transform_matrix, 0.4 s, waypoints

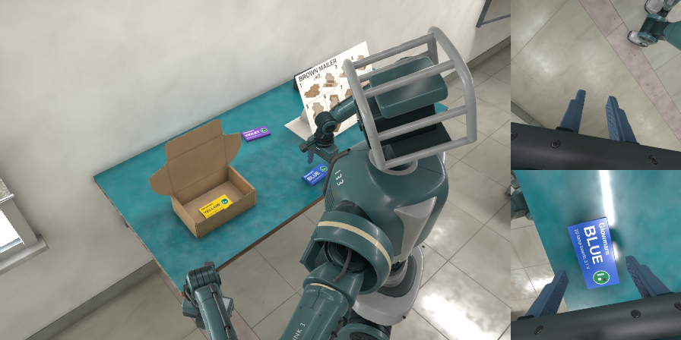R 282 -366 47, -1 -1 -100, 94 -35 -1, 82. L 297 362 130, -1 1 -100, -97 -25 1, 30. Base. Camera 0 701 1128, 32 -62 -71, -89 -46 0
right matrix: 0.354 0.935 -0.012 0.282 0.935 -0.354 -0.006 -0.366 -0.010 -0.009 -1.000 0.047; gripper: 0.082
left matrix: 0.255 -0.967 -0.015 0.297 -0.967 -0.255 0.007 0.362 -0.011 0.012 -1.000 0.130; gripper: 0.030
base: 0.000 0.000 0.000

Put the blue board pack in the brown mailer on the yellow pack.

right matrix: 0.345 0.938 -0.009 0.284 0.938 -0.345 -0.005 -0.365 -0.008 -0.007 -1.000 0.018
left matrix: 0.255 -0.967 -0.017 0.297 -0.967 -0.255 0.007 0.361 -0.011 0.015 -1.000 0.130
